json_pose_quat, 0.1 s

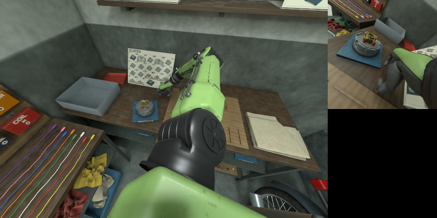R 322 -618 84, -1 8 -100, 96 28 1, 28, tips 16 17 107, 16 77 108, 7 43 74, -10 40 66. Base. Head -66 52. Camera 80 -69 689, 25 -56 -79, -91 -41 0
{"arm": {"position": [0.322, -0.618, 0.084], "rotation": [0.027, -0.601, -0.799, -0.029], "gripper": 0.028, "thumb": [0.016, 0.017, 0.107], "index": [0.016, 0.077, 0.108], "middle": [0.007, 0.043, 0.074], "ring": [-0.010, 0.040, 0.066]}, "base": [0.000, 0.000, 0.000], "head": [-1.153, 0.909]}

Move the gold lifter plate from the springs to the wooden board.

{"arm": {"position": [0.362, -0.585, 0.095], "rotation": [0.020, -0.569, -0.822, -0.024], "ring": [-0.010, 0.040, 0.065]}}
